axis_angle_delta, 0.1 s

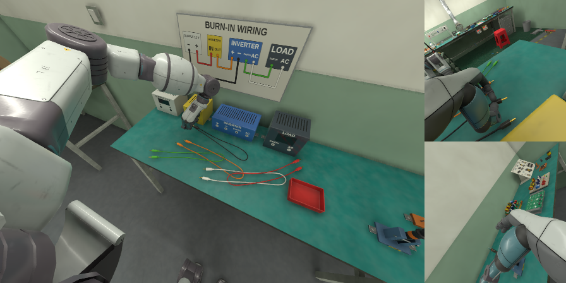R 361 -541 302, 87 45 -19, 43 -89 -13, 119, tips 21 -14 152, 30 130 154, 6 130 155. L 661 395 50, 10 13 -99, 98 -21 7, 0, tips 25 -45 133, 27 -70 136, 9 -55 80. Base. Head 26 51. Camera 191 33 622, 57 28 -77, 44 -90 0

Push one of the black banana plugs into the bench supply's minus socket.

right position: 0.0 0.1 0.0; thumb: 0.0 0.0 0.0
left position: -0.3 3.3 1.6; rotation: 0.07 0.09 -0.99 9.6; gripper: 0.1; thumb: 0.3 -2.2 -1.3; index: 0.5 2.2 -1.4; middle: 0.0 -0.1 -0.1
base: 0.0 0.0 0.0
